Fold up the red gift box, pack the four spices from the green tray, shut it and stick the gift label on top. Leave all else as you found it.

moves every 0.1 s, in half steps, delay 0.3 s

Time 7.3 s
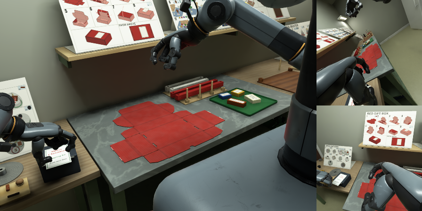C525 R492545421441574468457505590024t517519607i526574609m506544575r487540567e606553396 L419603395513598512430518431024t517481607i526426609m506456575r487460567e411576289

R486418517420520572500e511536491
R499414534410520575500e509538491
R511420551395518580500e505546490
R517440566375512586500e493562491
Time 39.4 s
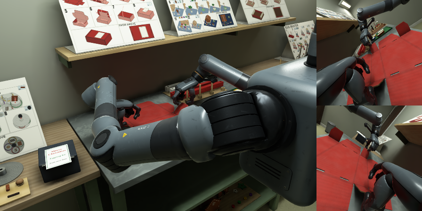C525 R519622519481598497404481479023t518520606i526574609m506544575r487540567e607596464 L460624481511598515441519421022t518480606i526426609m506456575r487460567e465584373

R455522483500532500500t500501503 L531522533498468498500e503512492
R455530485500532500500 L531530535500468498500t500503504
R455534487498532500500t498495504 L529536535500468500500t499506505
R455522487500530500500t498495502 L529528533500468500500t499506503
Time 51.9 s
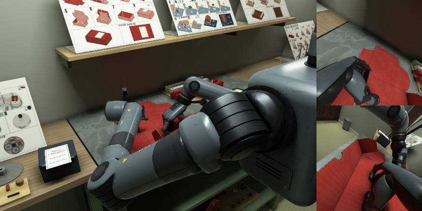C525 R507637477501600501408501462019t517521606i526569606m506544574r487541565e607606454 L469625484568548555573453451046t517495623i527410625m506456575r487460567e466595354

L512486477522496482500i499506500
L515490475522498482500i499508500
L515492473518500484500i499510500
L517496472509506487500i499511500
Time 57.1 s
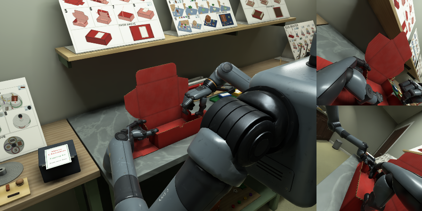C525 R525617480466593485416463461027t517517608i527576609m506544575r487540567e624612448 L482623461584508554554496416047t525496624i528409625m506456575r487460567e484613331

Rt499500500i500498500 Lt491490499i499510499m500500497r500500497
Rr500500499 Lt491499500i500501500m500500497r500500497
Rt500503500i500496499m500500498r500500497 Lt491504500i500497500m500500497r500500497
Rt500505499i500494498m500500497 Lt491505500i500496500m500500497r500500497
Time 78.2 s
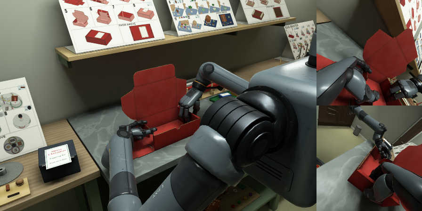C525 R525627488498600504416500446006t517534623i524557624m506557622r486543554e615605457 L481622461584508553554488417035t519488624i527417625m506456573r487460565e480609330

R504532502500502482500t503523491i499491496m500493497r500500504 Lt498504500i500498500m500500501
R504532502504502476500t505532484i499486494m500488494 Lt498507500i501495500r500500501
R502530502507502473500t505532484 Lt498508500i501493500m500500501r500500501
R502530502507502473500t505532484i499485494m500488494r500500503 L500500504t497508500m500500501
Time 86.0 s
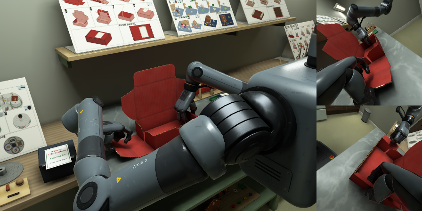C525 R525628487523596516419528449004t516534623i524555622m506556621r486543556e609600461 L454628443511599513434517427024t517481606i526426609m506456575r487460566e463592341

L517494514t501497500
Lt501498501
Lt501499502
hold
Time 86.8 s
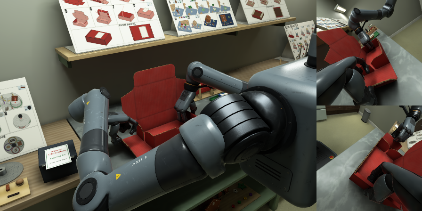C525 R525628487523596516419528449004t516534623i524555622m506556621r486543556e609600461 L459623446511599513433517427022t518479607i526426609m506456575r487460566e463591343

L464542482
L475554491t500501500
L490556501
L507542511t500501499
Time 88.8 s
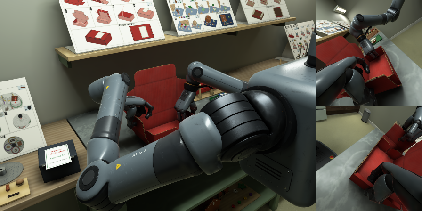C525 R525628487523596516419528449004t516534623i524554622m506556621r486543556e609600461 L477611458511599512433516427026t516483608i526426609m506456575r487459567e463590353

L547520537494498503500t502494497
L549532537494498503500t503491495
L537542530493498505500t502495497
L526548523493500505500
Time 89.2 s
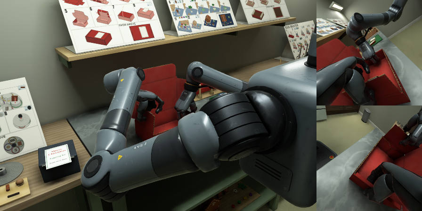C525 R525628487523596516419528449004t516534623i524554622m506555621r486543556e609600461 L488611465507599508433511427026t517483608i526426609m506456575r487459567e464590361

L518552518493500505500t501498500
L511552513493500505500t500500501
L503542508495500506500t500501502
L496498504t499501502
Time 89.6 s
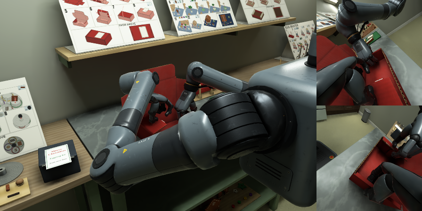C525 R525628487523596516419528449004t516534623i524554622m506555621r486543556e609600461 L494619469503600503432505426021t518478605i526426609m506456575r487460566e467592366

L490446497504500496500t499502501
L473414485511502489500t499502501
L454412473516506483500
L428430459520506478500
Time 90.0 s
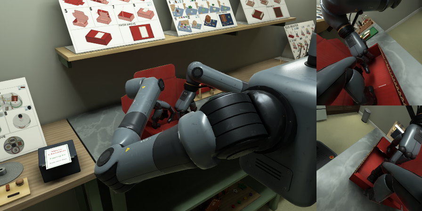C525 R525628487523596516419528449004t516534623i524554622m506555621r486543556e609600461 L495621469500600501432501426022t518479607i526426609m506456575r487460566e466591367

L409456447525506474500
L395472441527504473500
L394478439529502471500
L398480439529502469500
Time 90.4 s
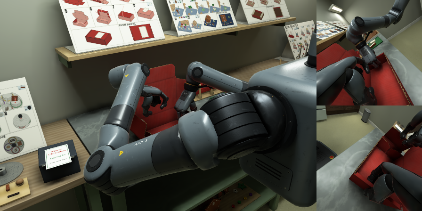C525 R525628487523596516419528449004t516534623i524554622m506555621r486543556e609600461 L484604462514598514431520430024t517481608i526426609m506456575r487460566e463590355

L409480447529502469500
L445488470518500480500
L481498492
L498502504
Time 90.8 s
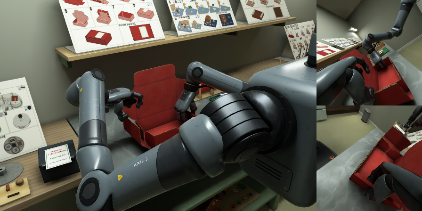C525 R525628487523596516419528449004t516534623i524554622m506555621r486543556e609600461 L463598449535587535438549439024t517481608i526426609m506456575r487460566e465594344

hold
hold
hold
hold
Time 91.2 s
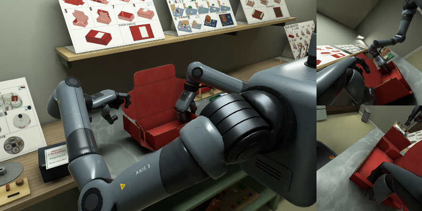C525 R525628487523596516419528449004t516534623i524554622m506555621r486543556e609600461 L459596446540583540441556442024t517481608i526426609m506456575r487460566e465594343

L497502506
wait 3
Lt500501501i500499502m500500501
Lt500505507i500492509m500499511
Lt500515514i501481515m500485534
Lt500526513i502475512m500463545
Lt500525507i502480506m500442537
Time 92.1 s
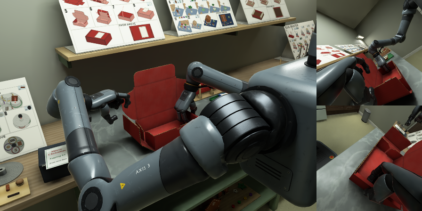C525 R525628487523596516419528449004t516534623i524554622m506555621r486543556e609600461 L458596446540583540441556442025t517482608i527425610m506456576r487460566e465594343

Lm500455517
Li500495499m500473502
Lt500503499i500497499m500488499
hold
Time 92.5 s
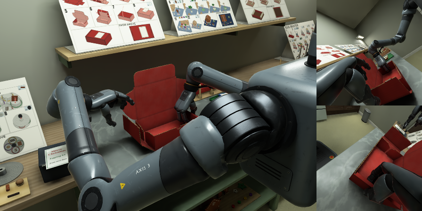C525 R525628487523596516419528449004t516534623i524554622m506555621r486543556e609600461 L458596446540583540441556442087t517508623i529397624m506413625r487460566e465594343

hold
hold
L481530492505500494500t500489502i500504501m500504500
L466558482511500491500t500483502i499510501m500510500
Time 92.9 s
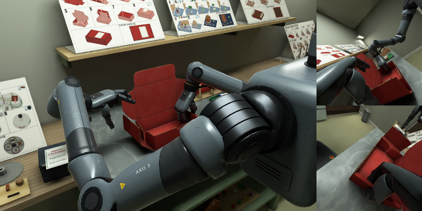C525 R525628487523596516419528449004t516534623i524554622m506555621r486543556e609600461 L458596446540583540441556442096t517512622i529394624m506394625r487460566e465594343

L468576483509500493500t500482502i499511501m500512500
L479580492t500486500i499512500m500512500
L494574501498502500500t500487500i499512500m500512500e508512503
L509564511t500487500i499512500m500512500e508510505
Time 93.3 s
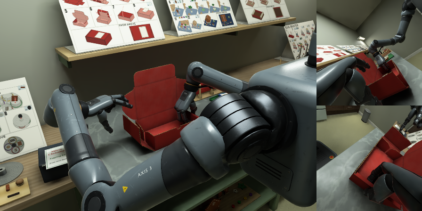C525 R525628487523596516419528449004t516534623i524554622m506555621r486543556e609600461 L453606443543579544444562445079t517498624i528403625m506402625r487460566e468598342

L522544518498506500500t500492500i499512500m500512500
L534526524500510500500t500495500i499512500m500512500
L543510528502510498500t500498500i499510500m500511500
L547498533505510494500t500498500i500505500m500505500
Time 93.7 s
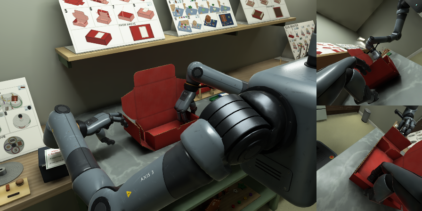C525 R525628487523596516419528449004t516534623i524554622m506555621r486543556e609600461 L454618443544579543443562445053t517485624i527416625m506415625r487460566e470601344

L551494535505510492500t500498500i500503500m500504500
L549494535505510492500t500497500
L551494535502510496500t500495499i500504499m500504499
L549496535500512500500t501486497i499507499m500508498r500500497
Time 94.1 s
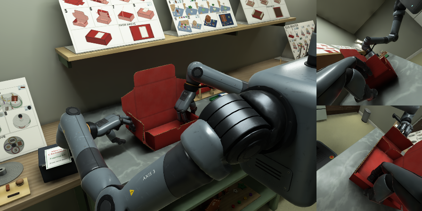C525 R525628487523596516419528449004t516534623i524554622m506555621r486543556e609600461 L464619449550576541441565452038t517481624i526427625m506426625r487460566e472603348

L543502530496510504500t500499500i500499500m500499500r500500501
L537508528491508509500t500503501i500496501m500497501r500500501
L532512523488506519500i501493501
L522514520483502524500i500495501
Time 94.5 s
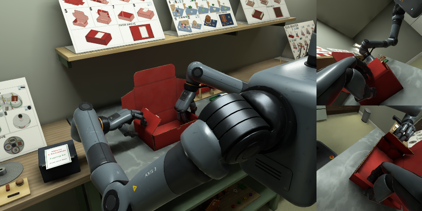C525 R525628487523596516419528449004t516534623i524554622m506555621r486543556e609600461 L475618455555575538439567458024t517473622i525433624m506432623r487460565e473604354

L513514515481500526500i500498500
L509518511481500526500i500501500e482478502
L507520509483500524500t500498500
L503518508483500524500t500497500
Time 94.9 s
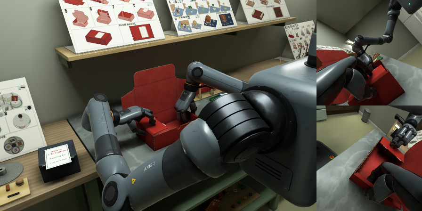C525 R525628487523596516419528449004t516534623i524554622m506555621r486543556e609600461 L480619458544585529428553454037t517480624i526426625m506428624r487460567e471601356

L501518506484500522500m500501500
L499516506486498519500t500496499
L500512504493500511500
L498508504498500504500
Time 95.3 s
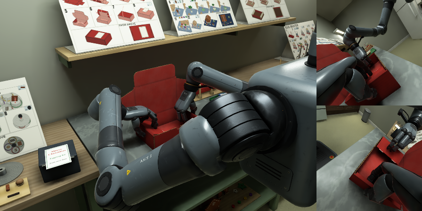C525 R525628487523596516419528449004t516534623i524554622m506555621r486543556e609600461 L481622458527595518420532449037t517480624i526428625m506427625r487460567e468597357

Li500501500
Lt500498500m500502500
hold
Lt501494499i500503499m500503499
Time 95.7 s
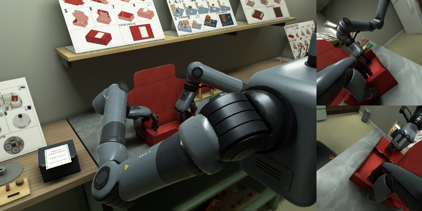C525 R525628487523596516419528449004t516534623i524554622m506555621r486543556e609600461 L481624458520597514418525448035t517478623i526427625m506427625r487460567e468596357

L498508504r500500498
L498510504i500504499m500503499
L496508504i500503500r500500498
L496506502
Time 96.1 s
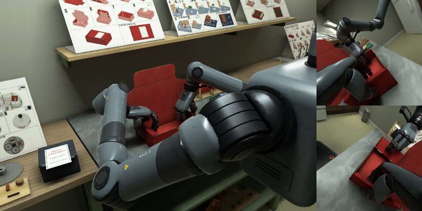C525 R525628487523596516419528449004t516534623i524554622m506555621r486543556e609600461 L481624458520597514418524448033t517478623i526428624m506428624r487460567e468596357

L496506502t500496500r500500499
L496506502
L494508501
L494508501t500496500i500503500m500503500
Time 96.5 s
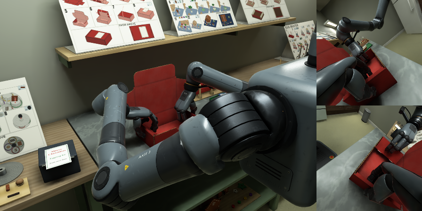C525 R525628487523596516419528449004t516534623i524554622m506555621r486543556e609600461 L480624458520597514418524447030t517476623i526429624m506429624r487460565e468596357

L494508501i500504500
L494506501t500496499m500503499
L494506501t501494499i500505499m500505499r500499499
L494506501t501494499i500506499
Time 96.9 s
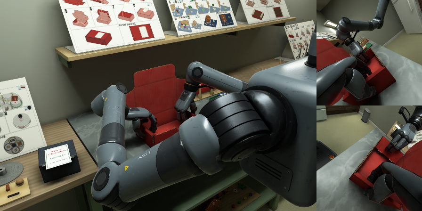C525 R525628487523596516419528449004t516534623i524554622m506555621r486543556e609600461 L479625457520597514418525448027t517474623i526430625m506430624r487460564e468596357

L494502501t501494499i500507499m500506499
L496500504t500494498i499507498m500506498r500500499
Lt500493498i499508498m500507498
Lt500492498r500500499
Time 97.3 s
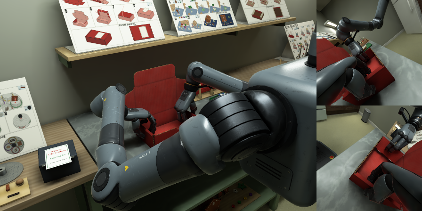C525 R525628487523596516419528449004t516534623i524554622m506555621r486543556e609600461 L479625457520597514418525448022t517470623i525432625m506432624r487459563e468596356

L496500502505500492500t501491498
L494502501510500483500t501490498i500506499m500505499r500500499
L494504501514500479500t501490497i500507498m500506498
L496502502514500477500t501489497i499508498m500507498r500500499
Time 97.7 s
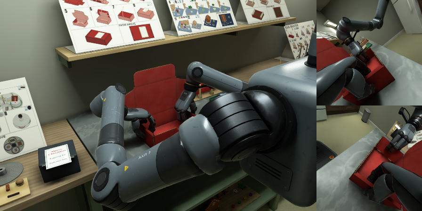C525 R525628487523596516419528449004t516534623i524554622m506555621r486543556e609600461 L478625457521597514419525448016t517468622i525436624m506436623r487459562e468597356

L496502504514500479500t501488497i499508498m500507498
L496504504512500481500t501488496
L498502504507500489500t501486496i499508498m500507498r500500499
L500502504503500494500t502485495i499510497m500509496
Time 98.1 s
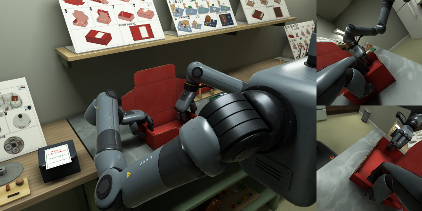C525 R525628487523596516419528449004t516534623i524554622m506555621r486543556e609600461 L478625456536590523424543451010t517465622i525439624m506438623r487459561e470600355

Lt502484495m500510496
Lt502483494i499511496m500510495
Lt502482493i499511496m500511495r500499499
hold
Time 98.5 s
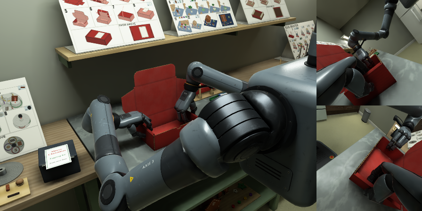C525 R525628487523596516419528449004t516534623i524554622m506555621r486543556e609600461 L478625456542587528427550453009t516464622i525439624m506439624r487459560e471602354

L501502506498500502500t503480493i499512496
L501502506491500513500t503479492i499513495m500512494r500500498
L501504506486500523500t502483494i499510496m500510495
L503506508483500526500t502486495i499508497m500508496r500499498
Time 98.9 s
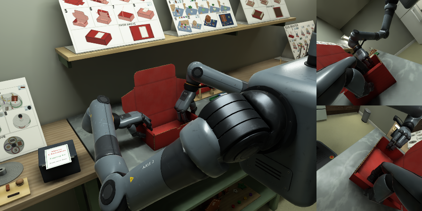C525 R525628487523596516419528449004t516534623i524554622m506555621r486543556e609600461 L478625456542587527427550453008t516464622i525439624m506439624r487458560e471601355

L503512508483500524500t501489496m500506497
L501520506484500522500t501490497i500506498m500505498r500499499
L501528506484500522500t501491498i500505499m500504499
L501534506484500520500t501493498
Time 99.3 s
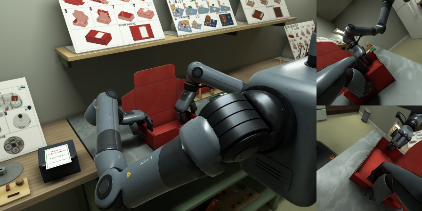C525 R525628487523596516419528449004t516534623i524554622m506555621r486543556e609600461 L478626457527595518420532449007t516464622i525441624m506440623r487458558e468598356

L501536506486500517500i500505499m500504499
L502540504484500515500i500503499m500503499
L502544504484500515500
L500542504485498511500r500500501
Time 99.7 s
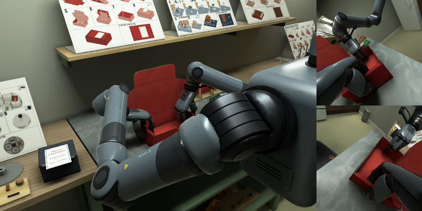C525 R525628487523596517419528449004t516534623i524554622m506555621r486543556e609600461 L478627457511599509417514447006t516464622i525442624m506441623r486457556e467595358

L500542502487498507500t501493498
L498540502m500501500
hold
hold
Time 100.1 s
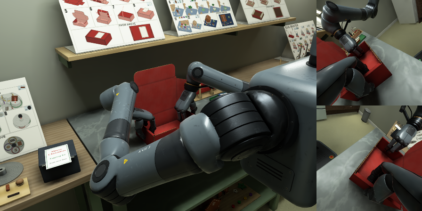C525 R525628487523596517419528449004t516534623i524554622m506555621r486543556e609600461 L478628457500600504416502446006t517465622i524442623m506442623r486457554e466594359

R507520507484500515500t503519494i499493498m500494498 L496528500493500491500t501496499i500501500r500500501
R509510507473500533500t501500500i500499500m500499500 L496518500495500487500t499500500i500500501m500500499r500500501
R507504507470498537500t500499500i500501500m500501500 L498510500497500488500t500501500i500499500m500499500r500500501
R505500507475500532500t500498500i500501500m500502500 L496502500499500490500t500501500i500498500m500498500r500500501
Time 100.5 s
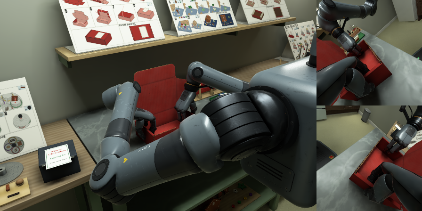C525 R525628487521596516418526448004t516534623i524554622m506555621r486543556e610601460 L478629457498600504416501446006t517465622i524443623m506442623r486457554e466594359

R505492507484502522500t500499500i500502500m500503500 L496492500501498490500t500501500i500497500m500497501r500500501
R506482505491502513500t500499499i500503500m500504500 L496482500501498490500t500502500i500497500m500497500r500500499
R502464502493500509500t501492500i501511501m500510501r500498504 L498464498503500490500t500509500i501490500m500490500r500502504
R500448500493500507500t501487500i502518501m500517502r500497506 L498448496505500492500t500515501i501484501m500484501r500502507
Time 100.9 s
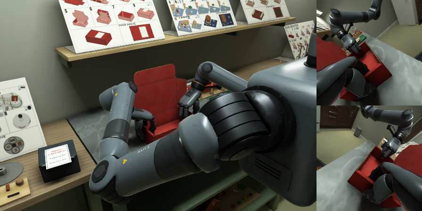C525 R525627488496600497416495446009t516530623i524556623m506556622r486544556e616605457 L478628457505600505416507447010t516467623i525441624m506441623r486457555e466594358

R500436500t501487501i502518502m500517503r500497507 L498438496503500494500t501514501i501485501m500485502
R500432500r500499506 L500434498r500501506
R500456500r500500504 L500456500i500496500r500501505
Rt500498500m500502500 Lt500502500r500500504
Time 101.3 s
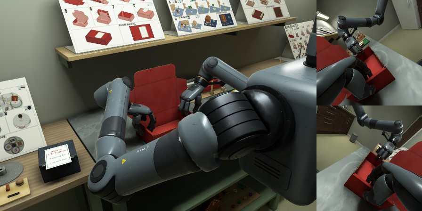C525 R526618488489599493417487446031t517522623i526569624m506570623r487541561e615603459 L478619457511599508417513446032t516477623i526429624m506429624r487459560e465592358

R502502500 L502500502m500499500r500500503
Rr500500501
Ri500501500
hold
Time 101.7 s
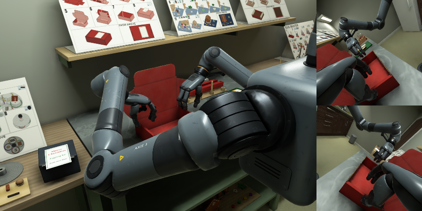C525 R525610488489599493417487446045t517516624i526577625m506577625r487540566e614601460 L478611457512599508417514446045t517484624i526423625m506423625r487460565e464590359

L500500498
L501500494
R500500500
L502500498
hold
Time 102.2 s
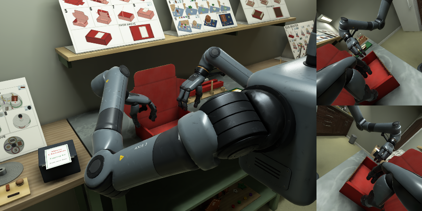C525 R526610488489599492417487446046t517516623i526578625m506578625r487540567e614601460 L478611457512599508417514446046t517484624i526422625m506422625r487460567e464590359

hold
R532504523504496502500t500498500i500502500m500503500 L474470481507484495500e489492465
R565506549510494505500t500496500i500504500m500504500 L447438463511468489500
R584506561514492505500 L437420449513458487500
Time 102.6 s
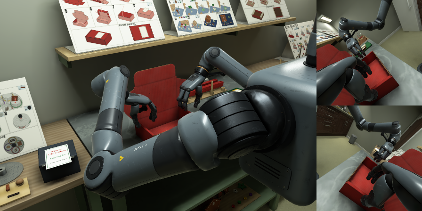C525 R526610488489599492417487446046t517516623i526578625m506578625r487540567e614601460 L478611456512599508417514446046t517484624i526422625m506422625r487460567e464590359

R590506563514490505500m500502500 L437418449516458485500
R594510568514490503500 L440426456514462485500
R595512572514492503500e542492502 L449440463511468489500
R595510572514492505500e546484505 L470466479507480493500
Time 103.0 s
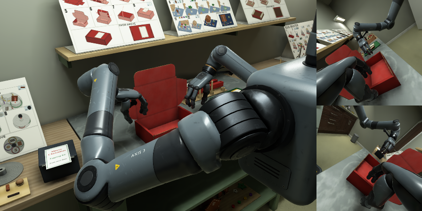C525 R539611498486599499420488441053t517512623i527581625m506581625r487540567e624600461 L468598449516597519434525430046t517484624i526422625m506422625r487460567e462589343

R594510568514490505500e557468510
R593510570516490504500e551466511
R593510570514492503500
R593510570514492503500
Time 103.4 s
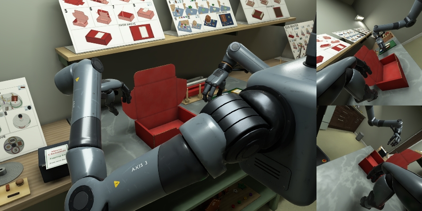C525 R560613513482598509425492435054t517512623i527582625m506582625r487540567e635596462 L459587443518594530450535420046t517484624i526422625m506422625r487460567e462588336

R592508568514490503500
R586508563514492503500
R573506552512494503500
R545504531508496503500
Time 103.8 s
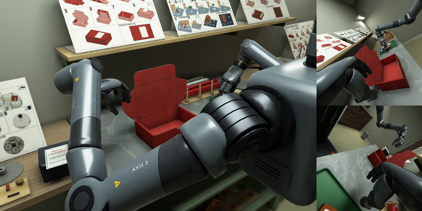C525 R580615529477596517430496429054t517512623i527582625m506582625r487540567e642590464 L459587443518594529450535420046t517484624i526422625m506422625r487460567e462588336

hold
hold
R498500500
hold
